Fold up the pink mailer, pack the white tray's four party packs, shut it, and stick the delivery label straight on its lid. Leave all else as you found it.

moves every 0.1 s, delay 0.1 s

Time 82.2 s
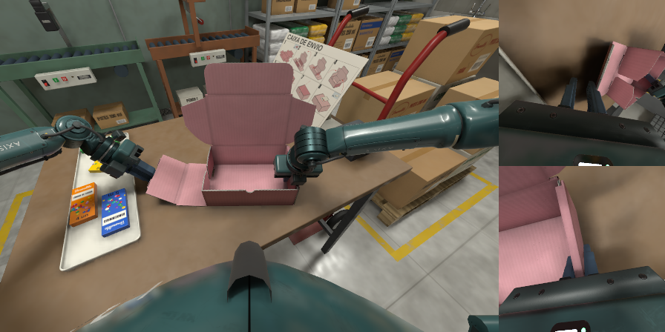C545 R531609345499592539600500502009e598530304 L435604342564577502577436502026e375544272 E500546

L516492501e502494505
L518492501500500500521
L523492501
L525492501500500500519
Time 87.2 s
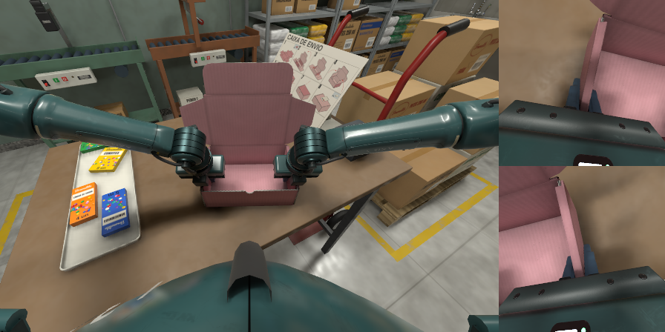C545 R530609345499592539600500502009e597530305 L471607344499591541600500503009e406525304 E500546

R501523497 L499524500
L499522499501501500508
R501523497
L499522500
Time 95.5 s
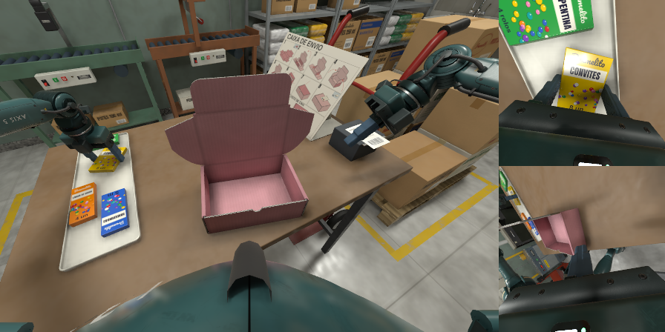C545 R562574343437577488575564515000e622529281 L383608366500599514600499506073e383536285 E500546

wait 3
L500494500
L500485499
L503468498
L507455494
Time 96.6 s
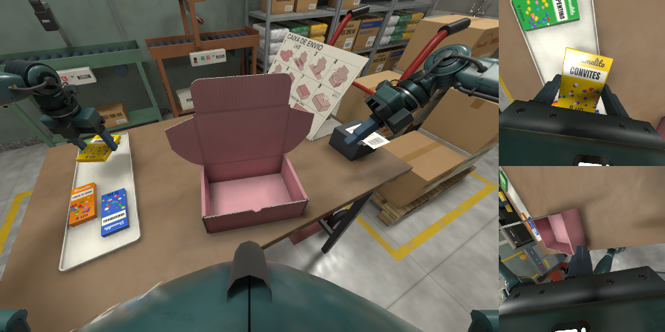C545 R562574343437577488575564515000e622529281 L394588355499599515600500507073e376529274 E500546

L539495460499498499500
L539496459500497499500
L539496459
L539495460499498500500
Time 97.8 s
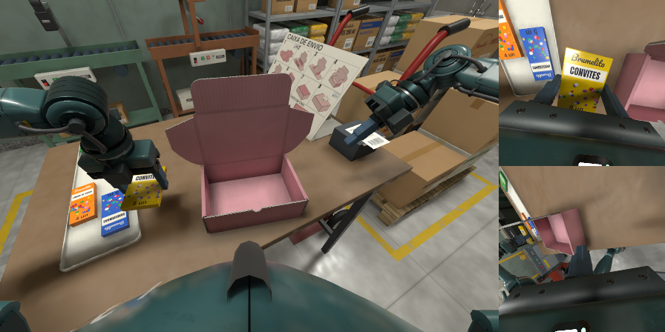C545 R562574343437577488575564515000e622529280 L448583318497599514599501517073e381522280 E500546

L555500511499498499500e543490546
L554500512500498499500e546491541
L554500512
L554500512501499499500
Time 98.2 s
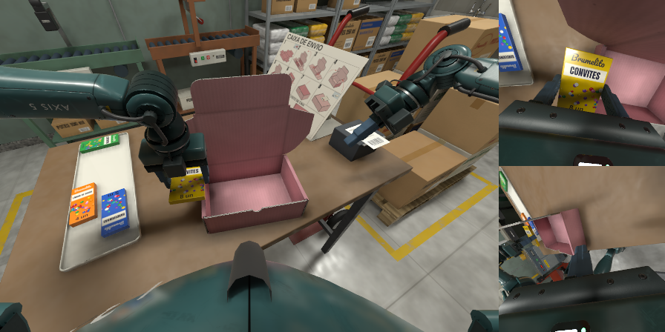C545 R562574343437577488575564515000e622529281 L471584323497599513598500520073e400518298 E500546

L554500513
L553503513
L548514512
L541527510
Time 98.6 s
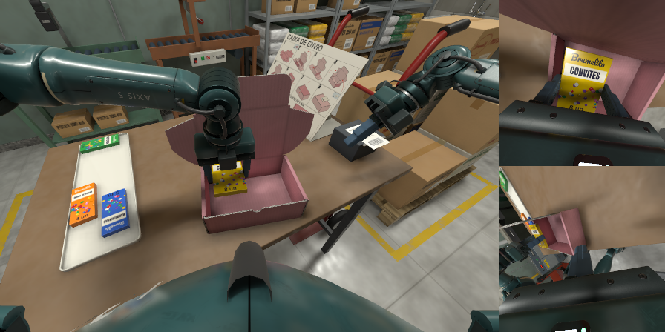C545 R562574343437577488575564515000e622529281 L493586328497599513598500521073e421520309 E500546

L527541507e531519511
L515548504
L505542501
L500530500
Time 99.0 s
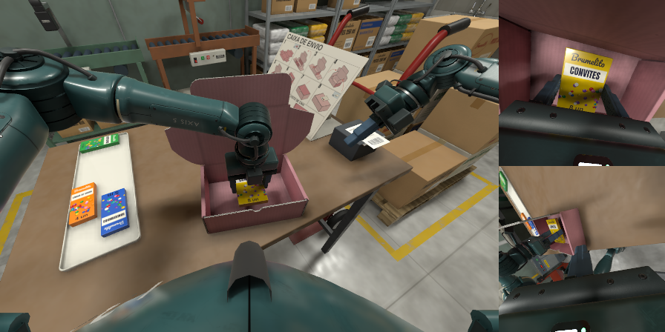C545 R562574343437577488575564515000e622529280 L501603330497599513598500521073e431528312 E500546

L499518500
L499511501500500501516
hold
hold
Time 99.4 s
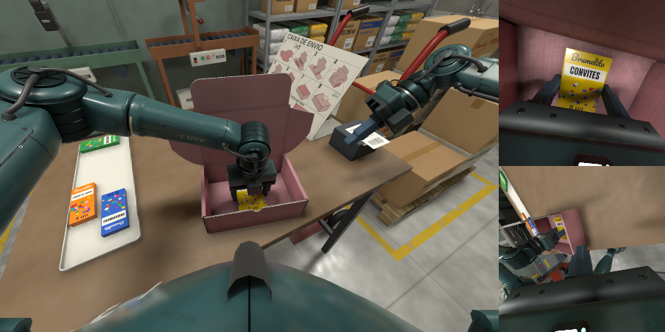C545 R562574343437577488575564515000e622529280 L501609330497599514598500521084e432531313 E500546

hold
hold
hold
L499478500
L498456499
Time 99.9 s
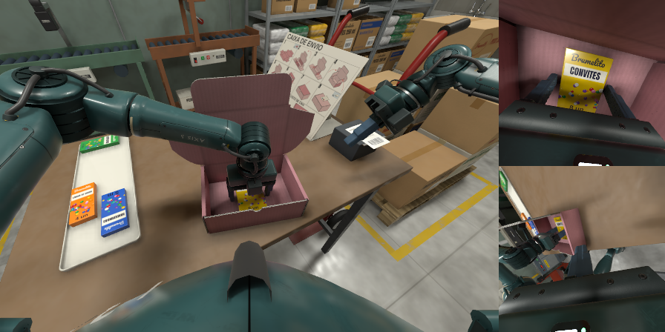C545 R562574343437577488575564515000e622529280 L501606330497599513598500520089e431529312 E500546

L492446497
L483451493
L469465489500500500500
L457479484
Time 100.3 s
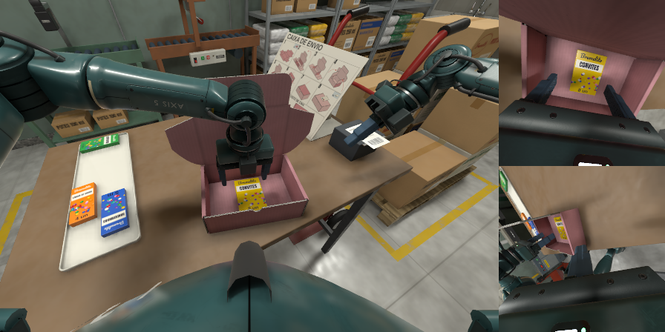C545 R562574343437576488575564515000e622529280 L494586327497599514598500520089e422519309 E500546

L450491481e451492479
L449497481500499500460
L448500483501493498460
L447501485503486497460
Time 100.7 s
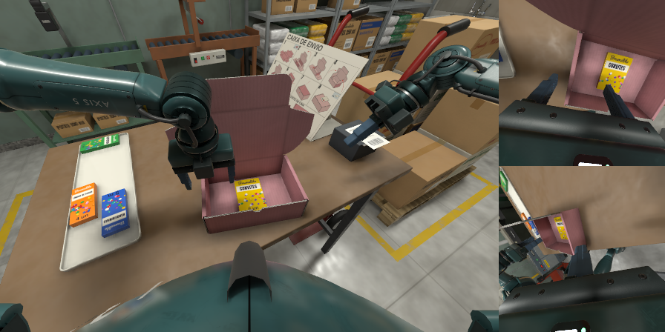C545 R562574343437576488575564515000e622529280 L473584320498599515597498524077e400518298 E500546

L447501487505481496460
L447501489506479496460
L446501492505479495460
L446500497505479495460e462515444
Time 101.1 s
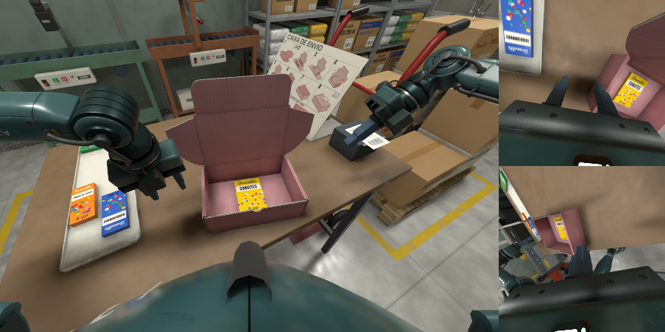C545 R562574343437576488575564515000e622529280 L450584315500597523586489550041e379523278 E500546

L447501507506480496460e471515448
L450502518506480496500e480514457
L454503529506479496500
L457503536506479496500
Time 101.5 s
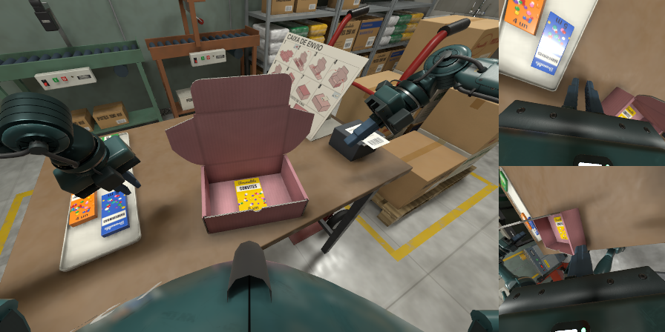C545 R562574343437577488575564515000e622529281 L429584322498595531566478572005e370529259 E500546

L459503538506479495500
L459503539506479495500
L460503539506480496500
L460503540506480496500
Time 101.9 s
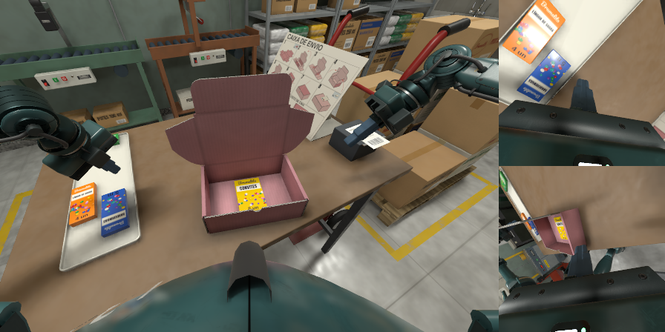C545 R562574343437577488575564515000e622529281 L412586338495593537540468586000e369531257 E500546

L460503540506479495500
L460503540507479495500
L460503539507480496500
L460502539506480496500
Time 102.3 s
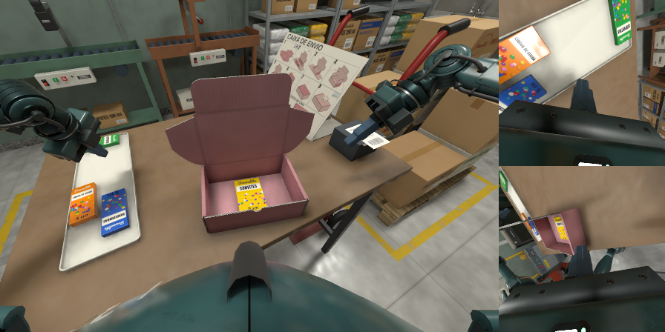C545 R562574343437577488575564515000e622529280 L394587354489590543511458590000e370532261 E500546

L460502539506479495500e508497520
L460503540507479495500e510497523
L460504540507479496500e513500528
L462508539506480496500e516503531
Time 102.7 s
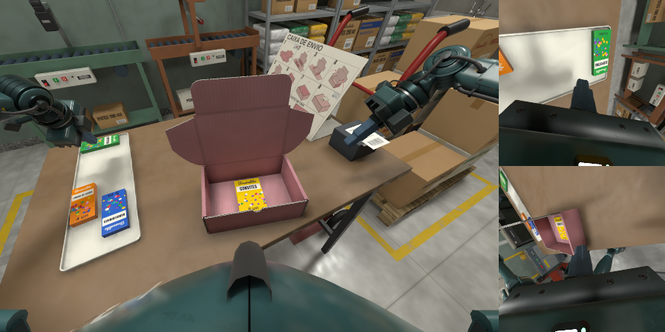C545 R562574343437577488575564515000e622529281 L377588370482587546481451585000e374531271 E500546

L467516539506482496500
L472522538505486497500
L481524531503492499500
L490522522
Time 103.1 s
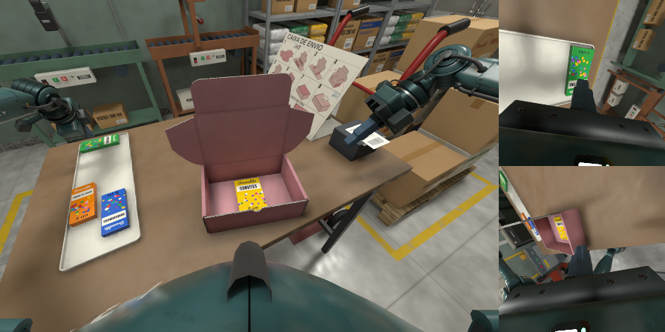C545 R562574343437577488575564515000e622529280 L364597384476585547461448576000e383536285 E500546

L497519512
L500517505501500500500
L501511501
hold
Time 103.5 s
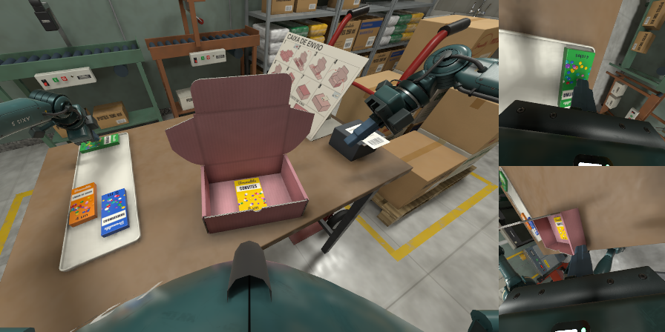C545 R562574343437577488575564515000e622529280 L363603387476585547461447575000e387540289 E500546

hold
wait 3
L501500500
hold
hold
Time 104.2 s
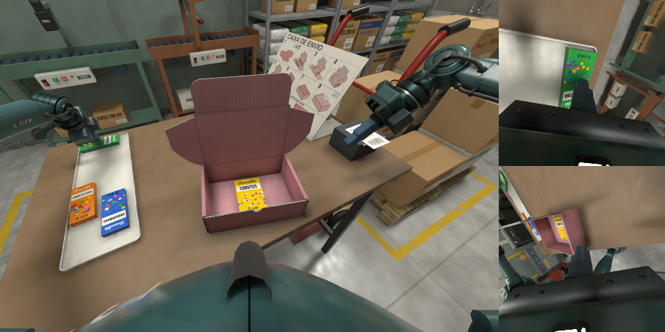C545 R562574343437577488575564515000e622529281 L364604388476585547461447575000e387540289 E500546

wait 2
L500501500
L500503500
L500504500
L502503498
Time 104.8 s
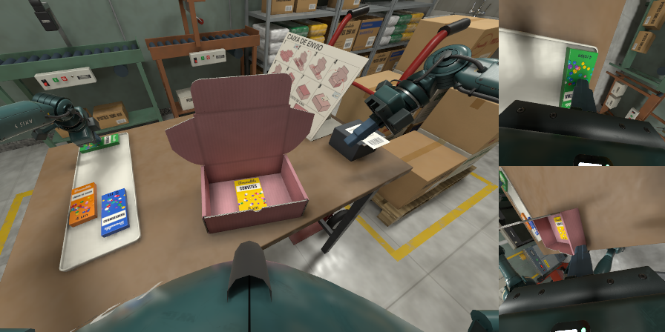C545 R562574343437577488575564515000e622529281 L364604388476585547461447575000e387540289 E500546

L504504494
L507504489
L509504484
L511504481
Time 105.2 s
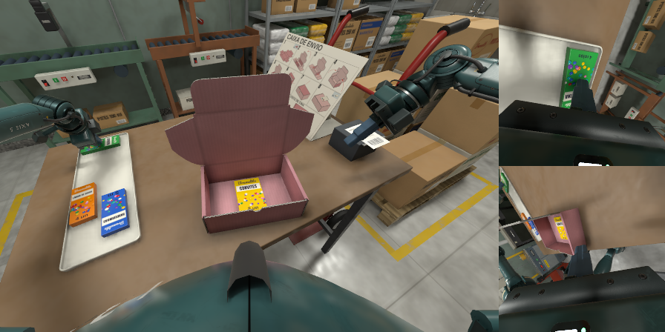C545 R562574344437577488575564515000e622529281 L366604384476584548461446575000e383539285 E500546

L511504480
L511504480
L511504480
L511504480
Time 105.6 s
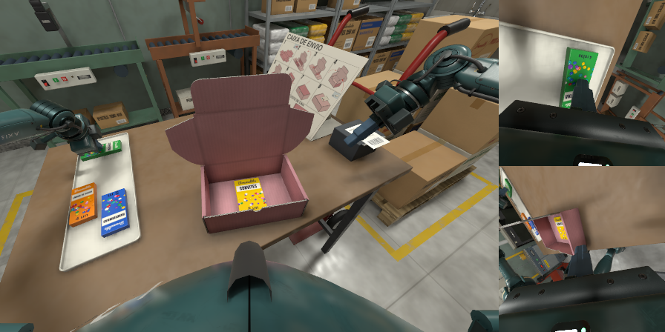C545 R562574343437576488575564515000e622529281 L371604376476584548461446575000e378537277 E500546

L511504480
L512504480
L512504480
L512504479
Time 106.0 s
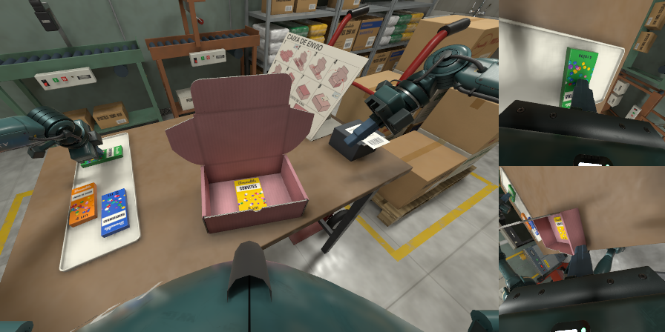C545 R562574343437577488575564515000e622529281 L376604368476584548461446575000e374536271 E500546

L511504479
L510504481
L508504486
L505504491
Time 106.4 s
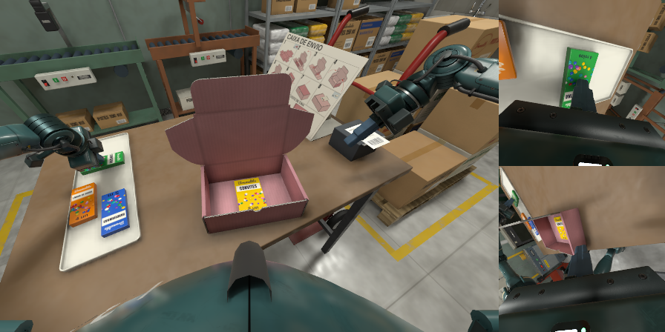C545 R562574344437577488575564515000e622529281 L380604361476584548461446575000e372536266 E500546

hold
hold
hold
L500496498
L500489499498500499540
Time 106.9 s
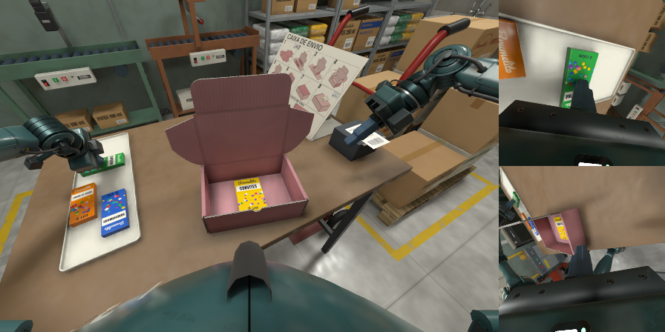C545 R562574343437577488575564515000e622529280 L381604360476585547461447575000e372536265 E500546

L500487501493500498540
L501492501487499498540
L503494502485499497540
L503495501484499496540
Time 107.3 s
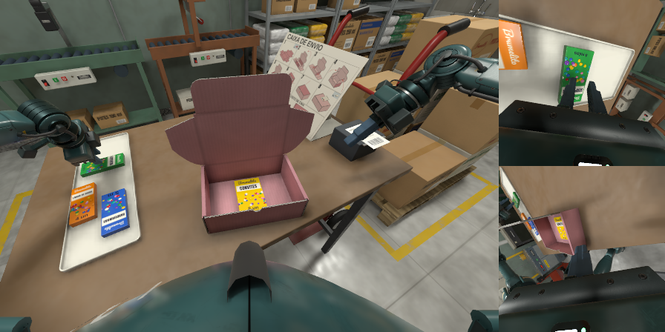C545 R562574343437577488575564515000e622529280 L382600360478591534459460582031e374534270 E500546

L502494501484499496538
L503494501484499497500
L503494501485499497500
L503494501485499497500
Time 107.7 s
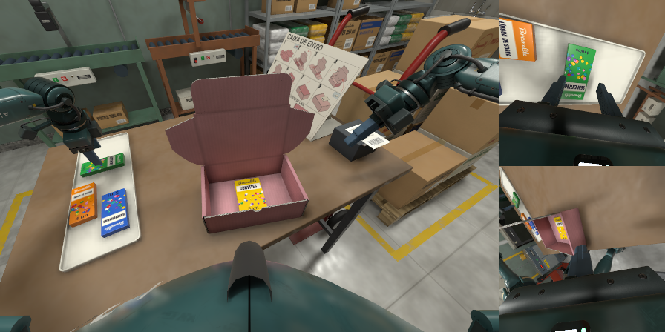C545 R562574343437577488575564515000e622529280 L383597361483598512456482588067e380532280 E500546

L502494501484499497500
L503494501485500497500
L502496500491500498500
hold
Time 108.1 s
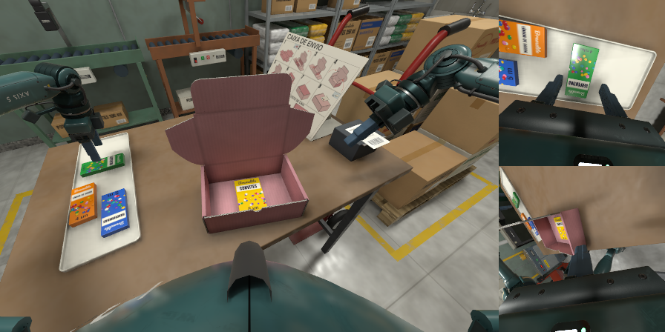C545 R562574343437577488575564515000e622529280 L384595361488599493456501590069e388532290 E500546

hold
L500500500
L500501500
L498507497
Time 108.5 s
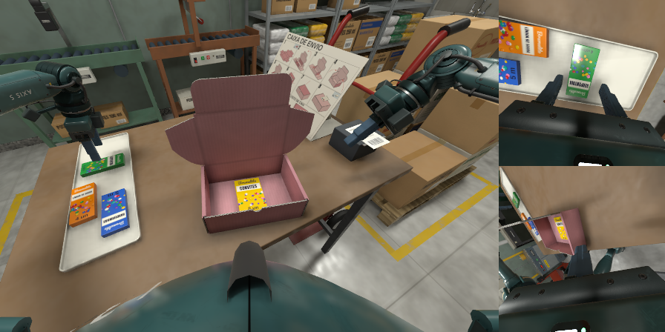C545 R562574343437577488575564515000e622529280 L384595361488599493456501590069e388532290 E500546

L496515494
L496524495
L498528498
L500525500
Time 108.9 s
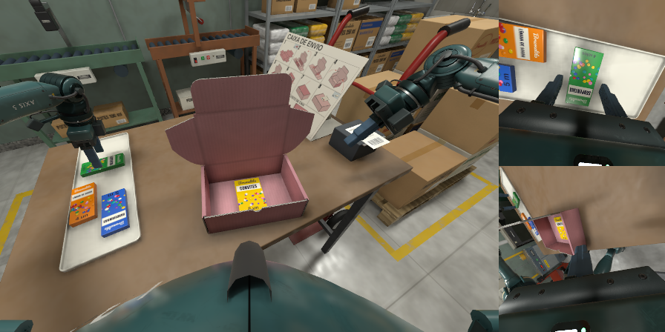C545 R562574343437577488575564515000e622529281 L383604359488599493455501590069e387536289 E500546

L500517500
L500509500
L500505500
hold
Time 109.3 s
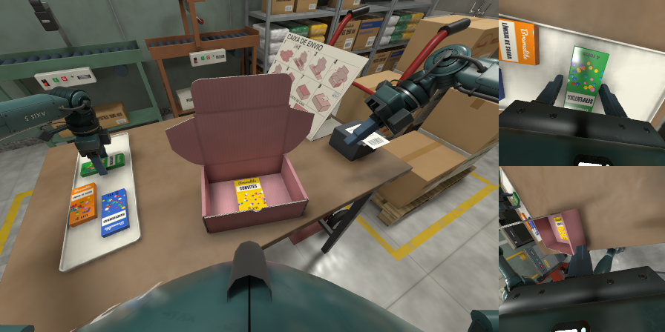C545 R562574344437577488575564515000e622529281 L383608359488599493455501590069e387538290 E500546

hold
hold
L500502500499500500478
hold
hold
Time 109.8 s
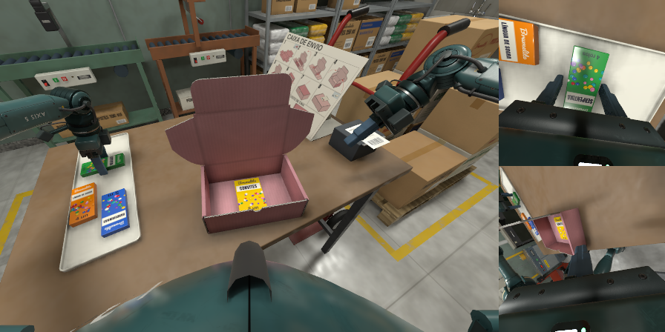C545 R562574343437577488575564515000e622529281 L383608360487599493455501589059e387538290 E500546

hold
hold
hold
L500496499e500495501
L501487499
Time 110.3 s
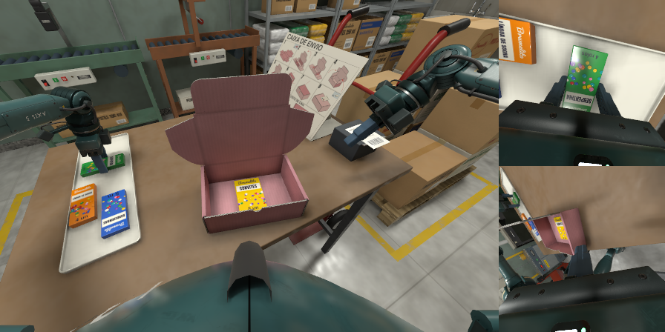C545 R562574343437577488575564515000e622529281 L383608359487599493455501589053e387537290 E500546

L501475500
L502468499
L505467495
L511470490500501500500
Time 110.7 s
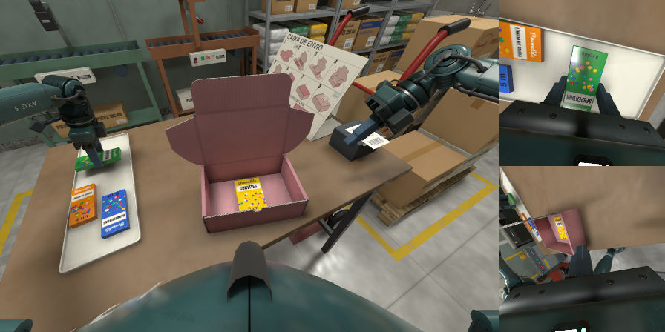C545 R562574343437577488575564515000e622529281 L383598359488599493455501590053e386532288 E500546

L517477484500507499500
L522484480500514499500
L524491478500517499500
L525495477499518500500
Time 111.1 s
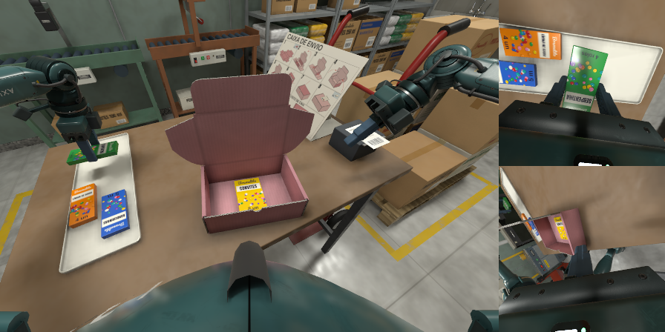C545 R562574343437577488575564515000e622529281 L391589352487599495468501595053e380529280 E500546

L526497476499519500500
L526496476499520499500
L526496476500519499500
L526497476500519499500
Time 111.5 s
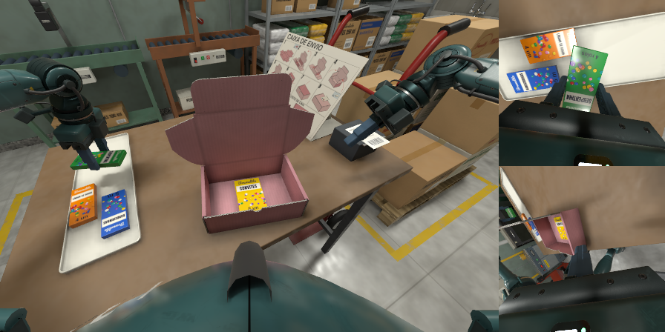C545 R562574343437577488575564515000e622529281 L402587342486599498496501600053e376529274 E500546

L526497477499519499500e495496490
L526496477499519499500
L526496477500519500500
L526496476500519500500
